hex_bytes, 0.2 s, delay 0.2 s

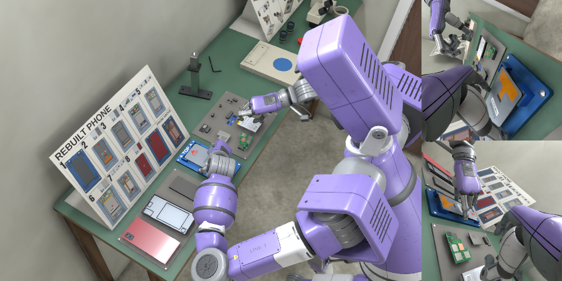R 127 1094 931, -49 87 10, -85 -46 -25, 25, tips 16 19 107, 16 75 107, 6 43 74, -10 40 66. L 3 1138 803, -50 80 33, -54 0 -84, 56, tips 15 1 124, 15 -95 125, 6 -44 74, -10 -40 65. Base. Camera 1159, 0 79 61, 100 0 0

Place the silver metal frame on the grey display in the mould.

800800800800800800BCF8008008008008008008008008008008008007E88067D78008008006B4800800800800800800800800800800800800800800800
